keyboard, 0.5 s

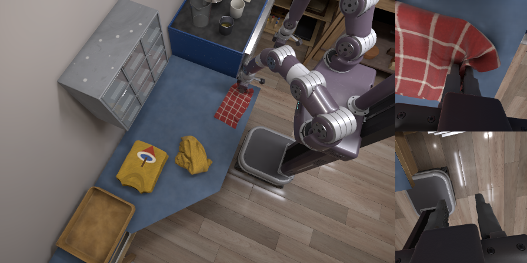R 447 1034 846, -1 100 1, 42 0 91, 44. L 275 1183 680, 0 100 -1, 41 1 91, 9. Base. Camera 1957, 0 94 33, 100 0 0

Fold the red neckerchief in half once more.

L> a1 r7 s2 x4
